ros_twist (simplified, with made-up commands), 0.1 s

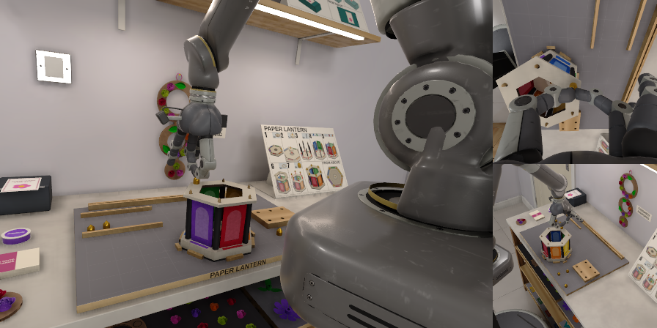R 531 -78 164, 5 -2 -100, 93 -36 5, 0, tips 0 -11 156, 30 114 165, 0 8 160, -30 115 165. Base. Camera 38 386 351, 58 -78 -21, -78 -61 10

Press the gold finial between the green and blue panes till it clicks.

twist: {linear: {x: -0.004, y: 0.001, z: -0.022}, angular: {x: 0.00, y: 0.00, z: 0.00}}
gripper: {position: 0.000}
thumb: {thumb_x: 0.000, thumb_y: 0.000, thumb_z: 0.000}
index: {index_x: 0.000, index_y: 0.000, index_z: 0.000}
middle: {middle_x: 0.000, middle_y: 0.000, middle_z: 0.000}
ring: {ring_x: 0.000, ring_y: 0.000, ring_z: 0.000}
cmd_vel: {linear: {x: 0.000, y: 0.000}, angular: {z: 0.00}}
